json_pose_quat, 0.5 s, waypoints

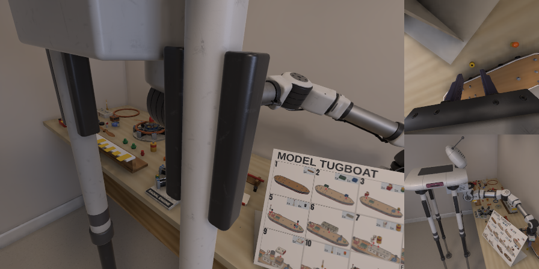R 690 -450 89, -1 0 -100, 26 97 -1, 38. Base. Camera -36 -252 501, 74 53 -41, 61 -79 8
{"arm": {"position": [0.690, -0.450, 0.089], "rotation": [0.005, -0.129, -0.992, 0.002], "gripper": 0.038}, "base": [0.000, 0.000, 0.000]}

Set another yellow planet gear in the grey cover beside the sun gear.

{"arm": {"position": [0.689, -0.448, 0.014], "rotation": [0.005, -0.126, -0.992, 0.003]}}
